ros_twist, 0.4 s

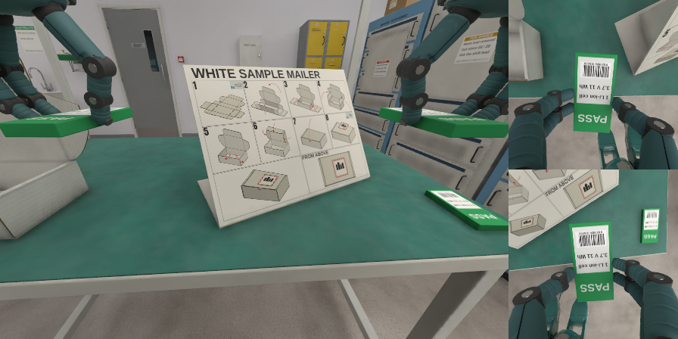R 422 -219 207, 14 0 -99, -1 -100 0, 51, tips 0 -34 145, 12 34 146, -12 34 146. L 420 210 208, 13 0 -99, -1 -100 0, 51, tips 0 34 145, 12 -33 146, -12 -33 146. Base. Head 0 26. Camera 199 -1 241, 90 0 -43, 0 -100 0

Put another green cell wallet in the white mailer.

right_twist: {linear: {x: 0.000, y: 0.000, z: 0.000}, angular: {x: 0.00, y: 0.00, z: 0.00}}
right_gripper: {position: 0.036}
right_thumb: {thumb_x: 0.000, thumb_y: 0.000, thumb_z: 0.000}
right_index: {index_x: 0.000, index_y: 0.000, index_z: 0.000}
right_middle: {middle_x: 0.000, middle_y: 0.000, middle_z: 0.000}
left_twist: {linear: {x: 0.000, y: 0.000, z: 0.000}, angular: {x: 0.00, y: 0.00, z: 0.00}}
left_gripper: {position: 0.036}
left_thumb: {thumb_x: 0.000, thumb_y: 0.000, thumb_z: 0.000}
left_index: {index_x: 0.000, index_y: 0.000, index_z: 0.000}
left_middle: {middle_x: 0.000, middle_y: 0.000, middle_z: 0.000}
cmd_vel: {linear: {x: -0.004, y: 0.179}, angular: {z: 0.004}}
head: {pan: 0.00, tilt: 0.00}
